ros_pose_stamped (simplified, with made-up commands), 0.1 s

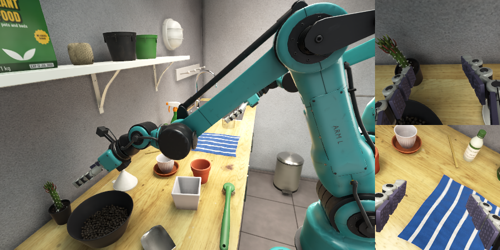R 519 -33 187, 51 60 -62, 76 -65 0, 89. L 629 544 123, 66 50 -56, 61 -79 1, 70. Camera 44 637 470, 69 -63 -37, -69 -73 -5
right_pose: {position: {x: 0.5189, y: -0.0330, z: 0.1866}, orientation: {x: -0.817, y: -0.377, z: -0.396, w: 0.185}}
right_gripper: {position: 0.0886}
left_pose: {position: {x: 0.6291, y: 0.5438, z: 0.1231}, orientation: {x: -0.836, y: -0.287, z: -0.445, w: 0.147}}
left_gripper: {position: 0.0700}

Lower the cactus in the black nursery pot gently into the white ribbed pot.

right_pose: {position: {x: 0.5190, y: -0.0329, z: 0.1866}, orientation: {x: -0.817, y: -0.377, z: -0.396, w: 0.185}}
left_pose: {position: {x: 0.6226, y: 0.5541, z: 0.1240}, orientation: {x: -0.834, y: -0.298, z: -0.438, w: 0.153}}
